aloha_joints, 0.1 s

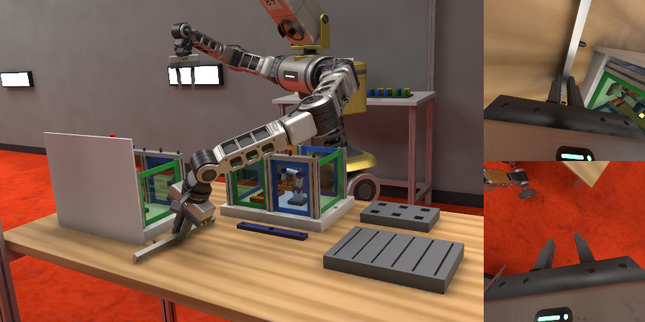R joints 117 74 -89 99 -78 115 -58, 380 -400 315, 0 0 -100, 100 -9 0, 39. L joints 71 54 -89 61 -66 54 31, 569 352 26, 30 -41 -86, 51 -70 51, 12. Torso joints 419. Base. Camera 722 1487 477, -27 -93 -24, -95 29 -7
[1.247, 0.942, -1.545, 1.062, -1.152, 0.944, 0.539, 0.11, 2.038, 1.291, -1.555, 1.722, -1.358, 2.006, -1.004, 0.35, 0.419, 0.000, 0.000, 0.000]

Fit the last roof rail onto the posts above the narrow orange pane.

[1.148, 0.985, -1.451, 1.059, -1.008, 0.891, 0.378, 0.00, 2.038, 1.291, -1.555, 1.723, -1.359, 2.006, -1.004, 0.35, 0.419, 0.000, 0.000, 0.000]
